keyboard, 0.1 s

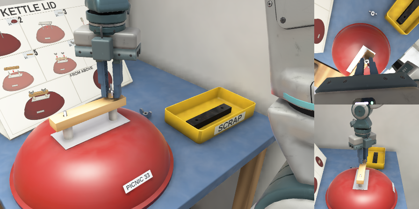R -84 254 502, 0 100 -1, 99 0 -14, 14. Base. Camera 408, 1 49 87, 100 -2 0

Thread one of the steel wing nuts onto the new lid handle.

> e11 x14
